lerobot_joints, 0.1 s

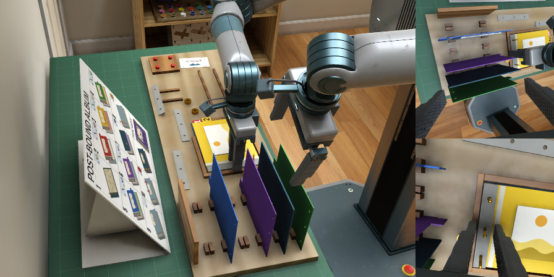R joints 74 4 -86 83 -107 91 85, 582 90 43, -1 -1 -100, -10 -100 1, 29. L joints -43 130 37 97 -42 67 -162, 585 327 303, -3 -36 -93, -8 -93 36, 128. Torso joints 753. Base. Camera 959 926 924, -25 -71 -66, -95 31 3
{"right_j1.pos": 73.6, "right_j2.pos": 3.8, "right_j3.pos": -86.1, "right_j4.pos": 83.4, "right_j5.pos": -106.6, "right_j6.pos": 91.0, "right_j7.pos": 84.6, "right_grip.pos": 23, "left_j1.pos": -43.2, "left_j2.pos": 130.1, "left_j3.pos": 37.3, "left_j4.pos": 96.9, "left_j5.pos": -42.4, "left_j6.pos": 67.0, "left_j7.pos": -162.0, "left_grip.pos": 100, "t1.pos": 752.9, "forward.pos": 0.0, "left.pos": 0.0, "turn_left.pos": 0.0}

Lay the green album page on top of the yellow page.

{"right_j1.pos": 75.1, "right_j2.pos": 5.4, "right_j3.pos": -83.8, "right_j4.pos": 86.4, "right_j5.pos": -104.6, "right_j6.pos": 91.5, "right_j7.pos": 84.4, "right_grip.pos": 20, "left_j1.pos": -43.2, "left_j2.pos": 130.1, "left_j3.pos": 37.3, "left_j4.pos": 97.0, "left_j5.pos": -42.4, "left_j6.pos": 67.0, "left_j7.pos": -161.9, "left_grip.pos": 100, "t1.pos": 753.0, "forward.pos": 0.0, "left.pos": 0.0, "turn_left.pos": 0.0}
